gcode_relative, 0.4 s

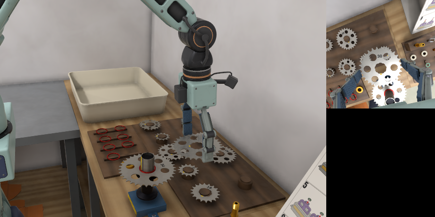R 528 -145 167, 8 -1 -100, -10 -100 0, 122. Base. Camera 171 -753 574, 36 84 -41, 93 -38 3

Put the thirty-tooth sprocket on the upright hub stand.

G91 G1 X-85.6 Y8.5 Z17.5 A-0.3 B-1.8 C9.7 S116.7
